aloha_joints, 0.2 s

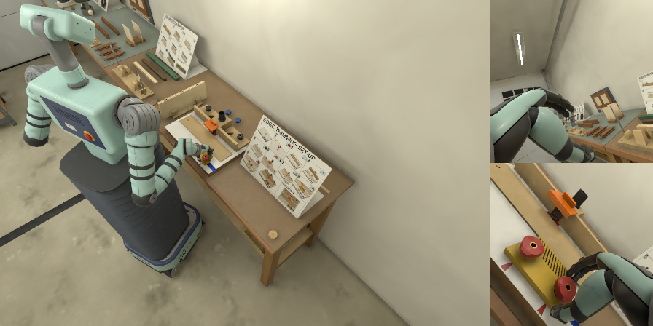R joints -31 8 -10 124 8 -67 42, 252 -262 66, 0 0 -100, 96 -27 0, 47, tips 13 10 104, 20 69 105, 6 69 105. L joints -30 18 46 106 102 -23 -35, 251 619 252, 78 14 -61, -46 -54 -71, 60, tips 12 -3 104, 18 -76 105, 4 -76 105. Torso joints 407. Base. Camera -430 -867 1182, 53 29 -80, 47 -88 0
[-0.521, 0.312, 0.798, 1.843, 1.779, -0.403, -0.609, 0.75, 0.012, -0.003, 0.104, 0.018, -0.076, 0.105, 0.004, -0.076, 0.105, -0.549, 0.132, -0.176, 2.159, 0.142, -1.172, 0.733, 0.58, 0.013, 0.010, 0.104, 0.020, 0.069, 0.105, 0.006, 0.069, 0.105, 0.407, 0.000, 0.000, 0.000]

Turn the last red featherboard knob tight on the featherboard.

[-0.521, 0.312, 0.797, 1.843, 1.778, -0.402, -0.608, 0.75, 0.013, -0.003, 0.104, 0.018, -0.076, 0.105, 0.003, -0.077, 0.105, -0.545, 0.133, -0.174, 2.154, 0.143, -1.171, 0.733, 0.57, 0.013, 0.010, 0.104, 0.020, 0.069, 0.105, 0.005, 0.069, 0.105, 0.407, 0.000, 0.000, 0.000]
